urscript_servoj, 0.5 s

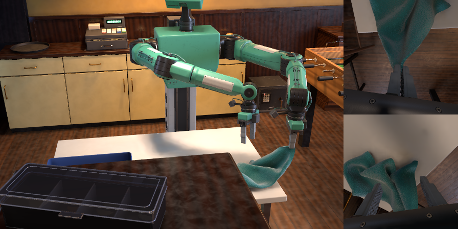R joints 97 -9 -108 61 -87 74 28, 659 161 129, 20 -2 -98, -67 73 -15, 69. L joints 91 30 -94 53 92 -87 -81, 784 303 152, 1 0 -100, -97 24 -1, 3. Torso joints 635. Base. Camera 2127 -396 954, -90 14 -42, 16 99 -1
servoj([1.6898, -0.1655, -1.8790, 1.0733, -1.5113, 1.2871, 0.4929]) # right
rq_move(94) # right
servoj([1.5857, 0.5156, -1.6368, 0.9219, 1.6130, -1.5155, -1.4126]) # left
rq_move(249) # left
set_torso([0.635])
set_base([0.000, 0.000, 0.0000])

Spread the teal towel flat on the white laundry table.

servoj([1.6497, -0.2583, -1.8876, 0.9493, -1.5285, 1.2573, 0.7003]) # right
rq_move(117) # right
servoj([1.5857, 0.5149, -1.6370, 0.9221, 1.6129, -1.5156, -1.4118]) # left
rq_move(244) # left
set_base([0.000, 0.000, 0.0005])
